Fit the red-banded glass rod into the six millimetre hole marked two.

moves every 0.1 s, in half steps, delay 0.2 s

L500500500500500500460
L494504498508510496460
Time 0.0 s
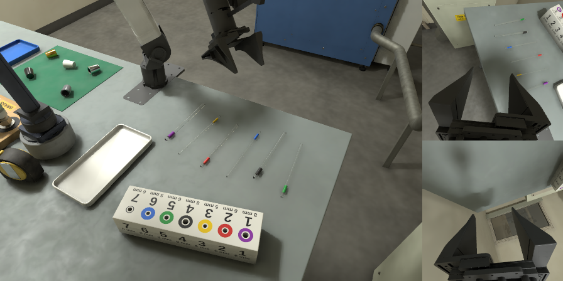C547 R436588260570564469546493589075 L519595399532571437415493448075

L486512497520526490460
L482512492531542483477
L487506483536554476500
L491500478537562472500
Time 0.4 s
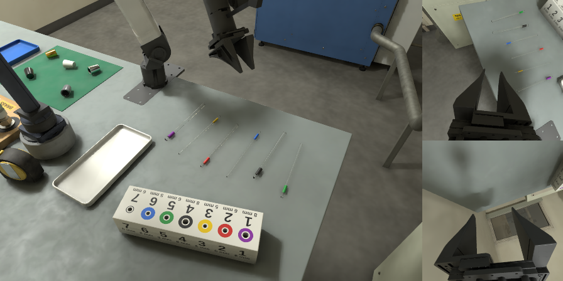C547 R436588260570564469546493589075 L516597398528575441409502460026

L491500478536566474500
L489502477536568474500
L489502475534568475500
L491502476529568476500
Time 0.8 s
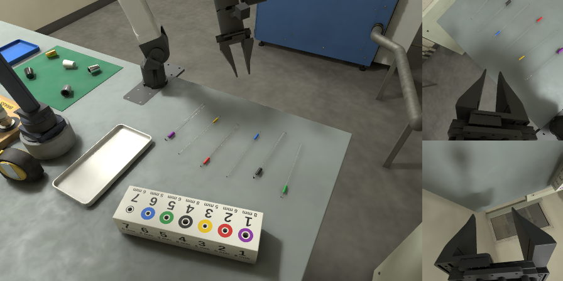C547 R436588260570564469546493589075 L514598393518584449403523503026

L493504477529570476500
L495504477527570477500
L493502477527570477500
L495502477526572479500
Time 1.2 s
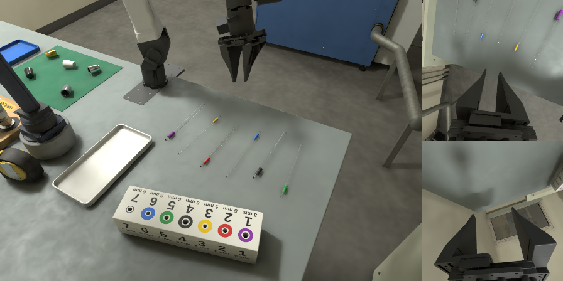C547 R436588260570564469546493589075 L512599389511590459419532548026

L493502477524574479500
L493504477523574480500
L493504477523574480500
L495504477523574482500
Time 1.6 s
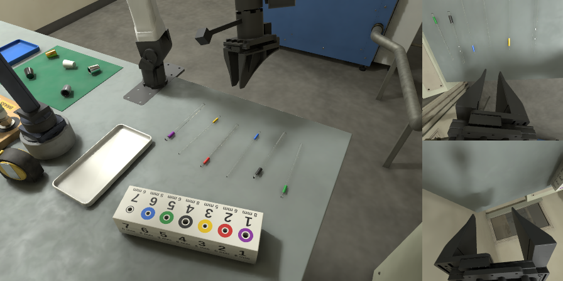C547 R436588260570564469546493589075 L510599384507595469455531584026

L495504477522574484500
L495504477524574485500
L495504477524574485500
L496504480523574487500
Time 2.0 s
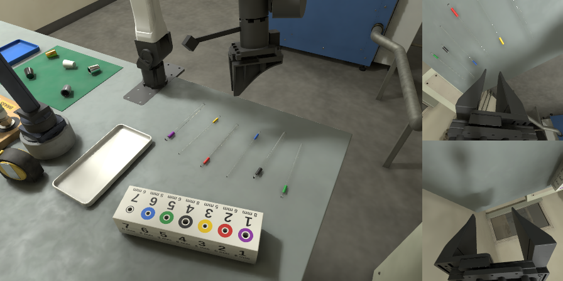C547 R436588260570564469546493589075 L509600380505598480503520598026

L496504480523576489500
L496504480524576491500
L497504478526576492500
L498506480526574492500
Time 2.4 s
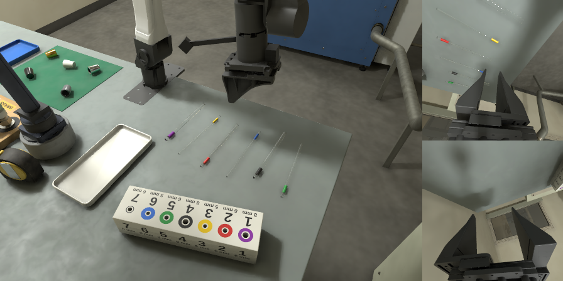C547 R436588260570564469546493589075 L508601376506600492550504587026

L498506480528576493500
L496506480529576495500
L496506480530574498500
L498506480532572498500
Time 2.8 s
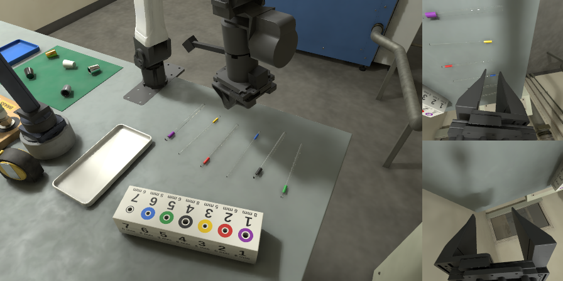C547 R436588260570564469546493589075 L507603373509599506584489553026

L500506481535572501500
L500506481537572502500
L499506483539572505500
L498508482539568505500
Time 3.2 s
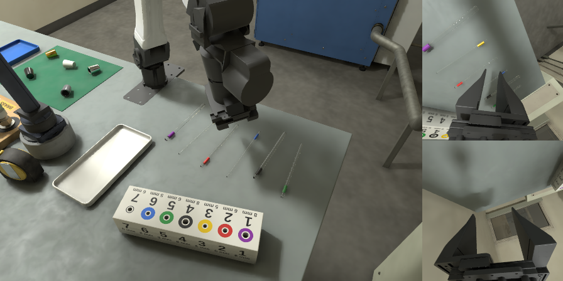C547 R436588260570564469546493589075 L506604370515597522598483506026

L498510480540564507500
L496512482536556506500
L495512484532548506500
L496510488526536505500
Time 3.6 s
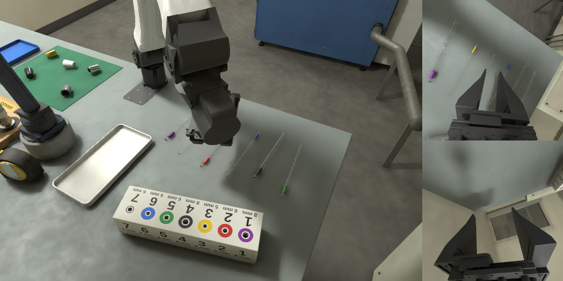C547 R436588260570564469546493589075 L505606367523590536593491463026

L497508491518524504500
L500504494512514502500
L502502494
L501502496
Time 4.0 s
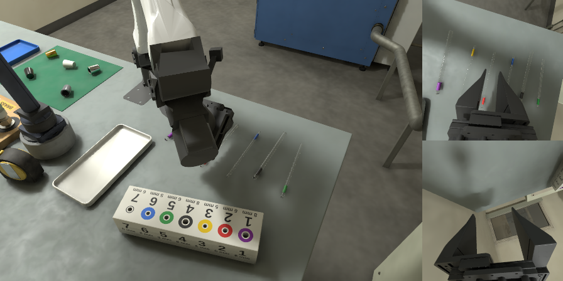C547 R436588260570564469546493589075 L504608366527587542585499448026

hold
hold
L501502496
L501514492503504503500
L498528489502506507500
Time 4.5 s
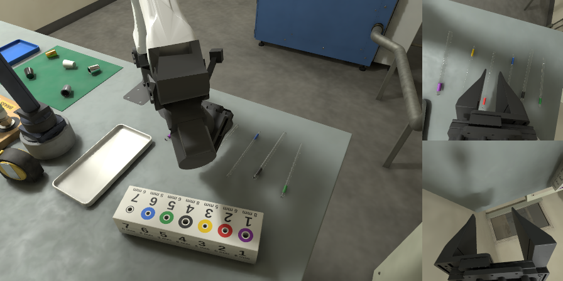C547 R436588260570564469546493589075 L504608365527586543585500447026

L494542492505506510500
L492548499508506509500
L492548504508504507500
L494544504
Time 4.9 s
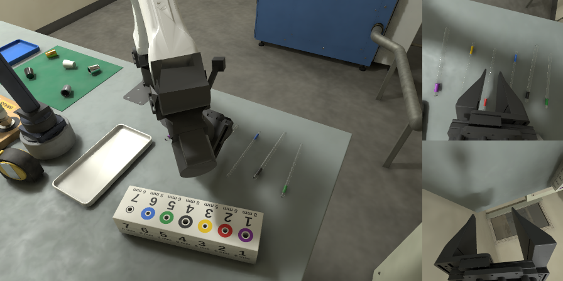C547 R436588260570564469546493589075 L503614364525586544584504445026

L495534503
L495526503
hold
L495516503503502503495
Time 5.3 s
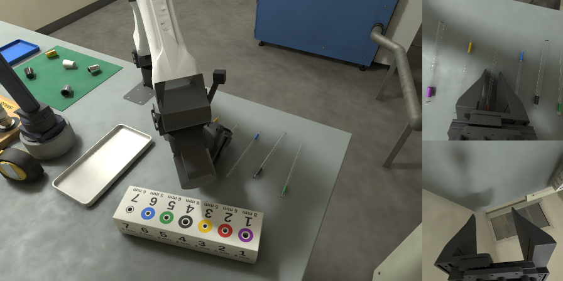C547 R436588260570564469546493589075 L503618365524586545583506445026

hold
L497516501501502504495
hold
L494516500501500504495
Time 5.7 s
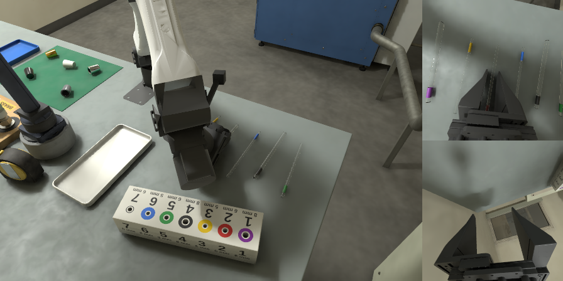C547 R436588260570564469546493589075 L503618365524586546583506445017

hold
L495516503501500504496
hold
L495516503501500504497
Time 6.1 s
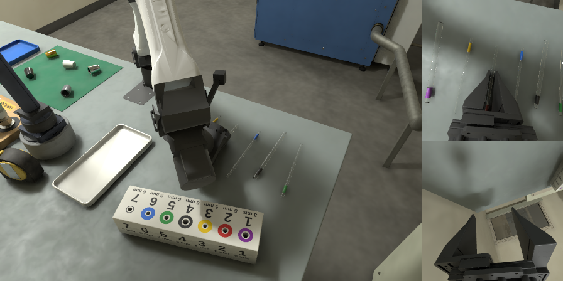C547 R436588260570564469546493589075 L503618365525586546583506444007

hold
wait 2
L497484495493496496500
L500454487481492487505
L502434475461484483500
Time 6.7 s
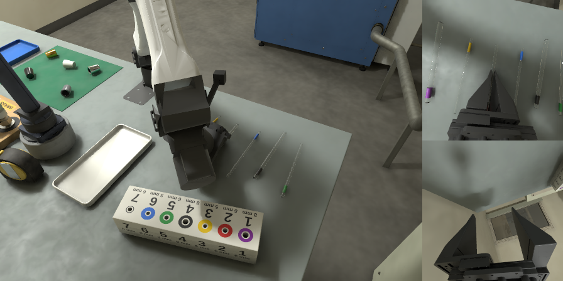C547 R436588260570564469546493589075 L503618365525586546583506444005

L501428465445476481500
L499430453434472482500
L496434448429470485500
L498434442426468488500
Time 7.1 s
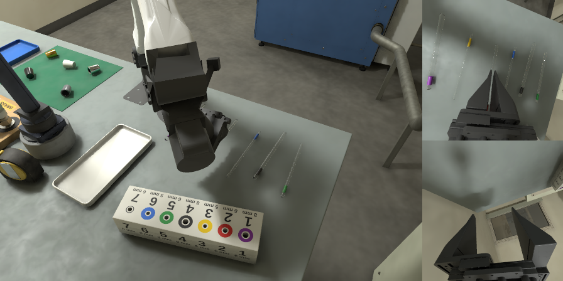C547 R436588260570564469546493589075 L504608360529592526588485456005

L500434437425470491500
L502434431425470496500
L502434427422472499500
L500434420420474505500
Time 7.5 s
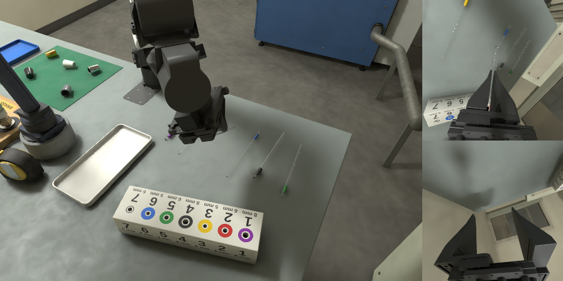C547 R436588260570564469546493589075 L504596347535593488592463486005

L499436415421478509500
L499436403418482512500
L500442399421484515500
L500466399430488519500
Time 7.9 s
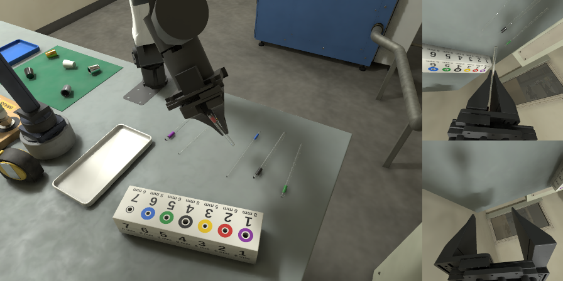C547 R436588260570564469546493589075 L504585331537578449593468519005

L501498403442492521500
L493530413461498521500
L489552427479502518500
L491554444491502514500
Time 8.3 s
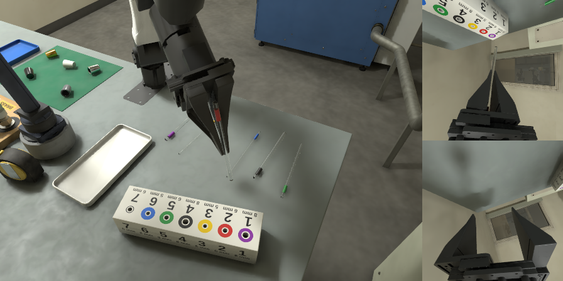C547 R436588260570564469546493589075 L503579312534554423593491535005

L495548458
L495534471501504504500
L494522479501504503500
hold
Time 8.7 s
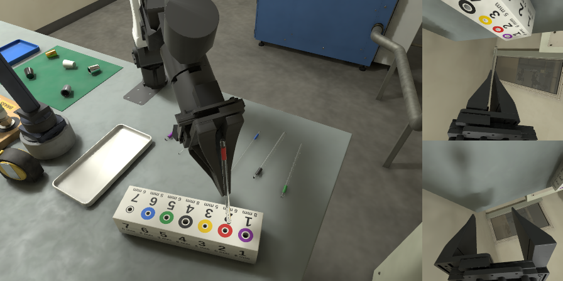C547 R436588260570564469546493589075 L503587303530551420594500535005

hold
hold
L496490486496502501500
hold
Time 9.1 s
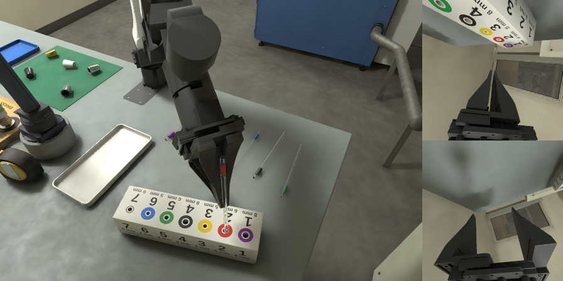C547 R436588260570564469546493589075 L502590303529553420594500534005

hold
hold
L497508501508500503500
L498522512520500505500
L499522510523500506500
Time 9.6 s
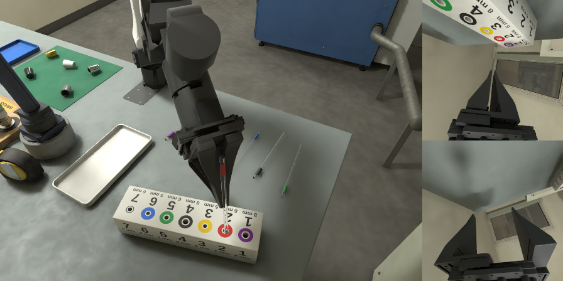C547 R436588260570564469546493589075 L502590303529554421594500534005

L499510502518500504500
L501498492512502502500
L498496489510502501500
L498498487
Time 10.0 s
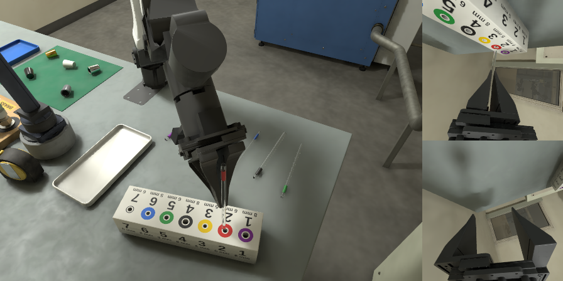C547 R436588260570564469546493589075 L502593304527564428594499534005

L499500489
L501500492
hold
hold
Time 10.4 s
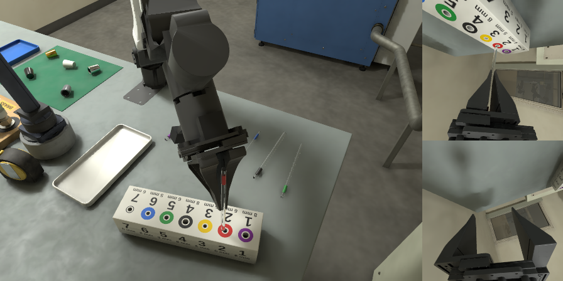C547 R436588260570564468546493589075 L502592303526566429594499534005

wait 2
L504490499498496499500
L508482501496492499500
L506482502494492498500
hold
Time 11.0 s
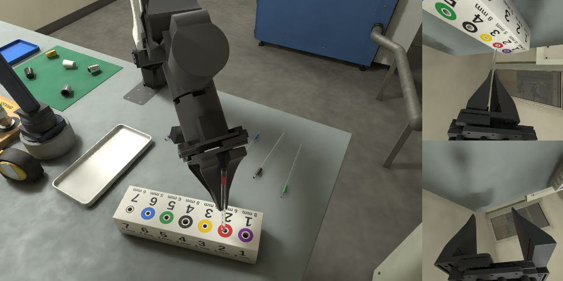C547 R436588260570564469546493589075 L503592303527566430594499535005

L503482499
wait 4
L502500501500500500500
L503514499504502499500
L501522498
L504526499506500502500
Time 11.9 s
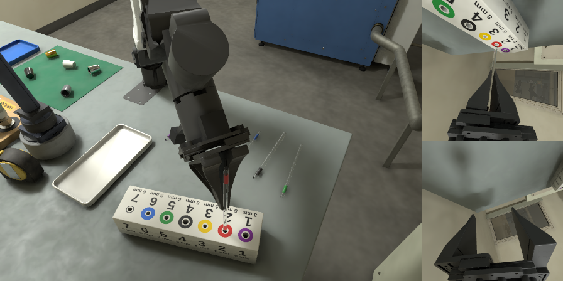C547 R436588260570564469546493589075 L503592303528566430593499536005

L500528500506500502500
L498530499506502502500
hold
L500516500504500501500
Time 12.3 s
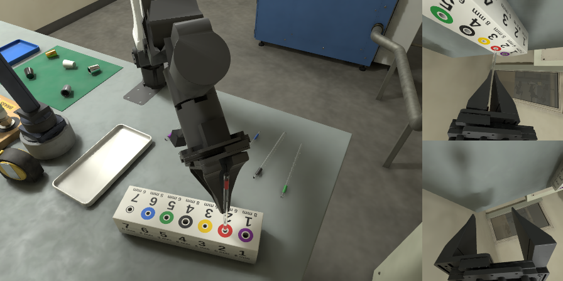C547 R436588260570564469546493589075 L503595303527567431593499536005

hold
hold
L499508502498500499500
L499508502494500498500
L503528505496500501500
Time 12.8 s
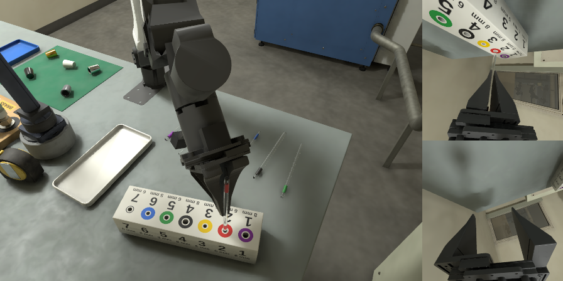C547 R436588260570564469546493589075 L503595303527567431593499536005

L501540504497500501500
L501540504
L501538503
L499536502
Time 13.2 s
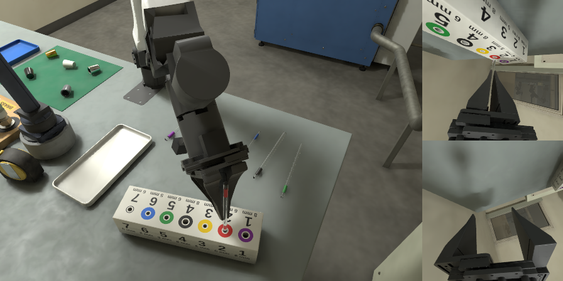C547 R436588260570564469546493589075 L503600303528566430593499536005

L499536502
hold
L501522504503500503500
hold
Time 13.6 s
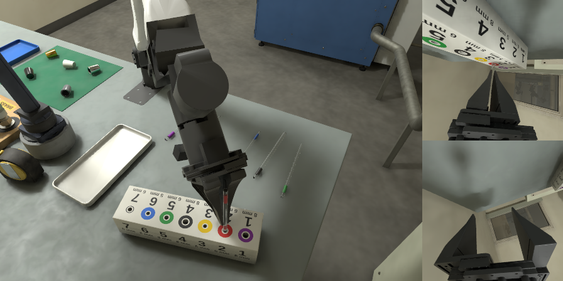C547 R436588260570564469546493589075 L503603303528565429593499536005

L499522504
L499522504503500503529
hold
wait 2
L498520506
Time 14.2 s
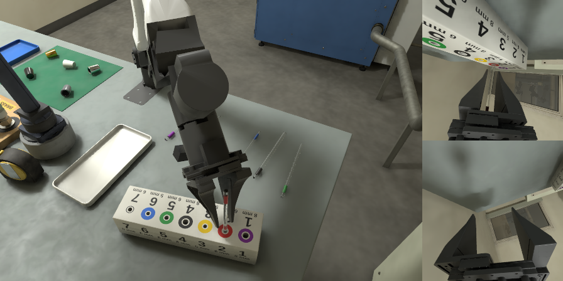C547 R436588260570564469546493589075 L503603303528565429593499536034

L496510511502500501500
L493496521500500500540
L489478539500500500540
L481454549498500499537
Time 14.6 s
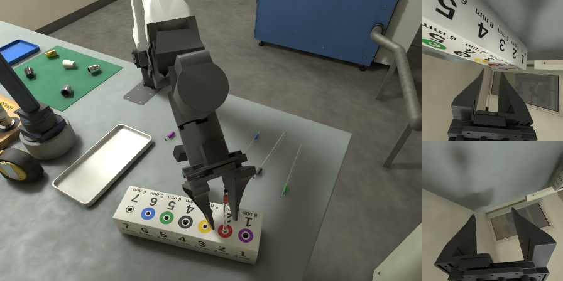C547 R436588260570564469546493589075 L503604304528566430593499536034

L480434552
L483432551
L484444541
L487466533
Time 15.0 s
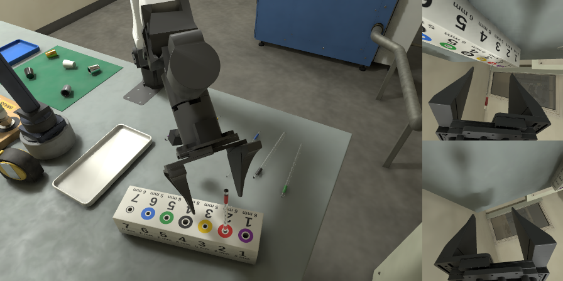C547 R436588260570564469546493589075 L500596312528565429593499536075

L492486523
hold
hold
hold
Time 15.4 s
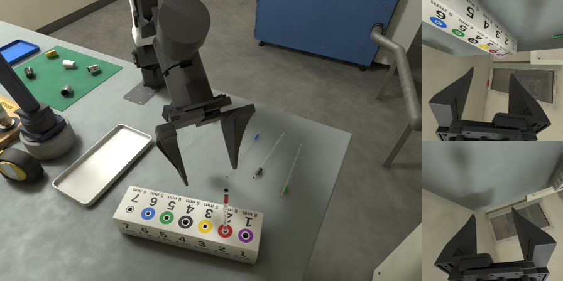C547 R436588260570564469546493589075 L498590316528565429593499536075

L498494506
hold
hold
hold
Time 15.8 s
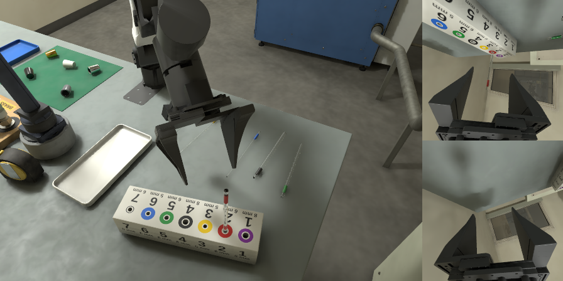C547 R436588260570564468546493589075 L498591316528565430593499536075

hold
hold
hold
hold
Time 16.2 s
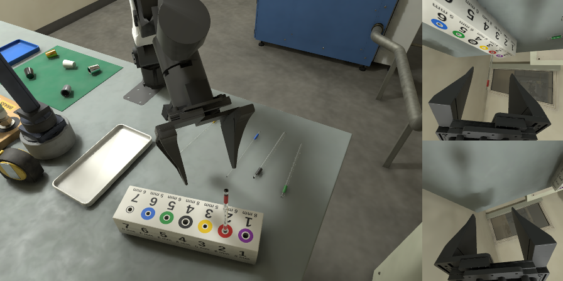C547 R436588260570564469546493589075 L498591316528566430593499536075

done
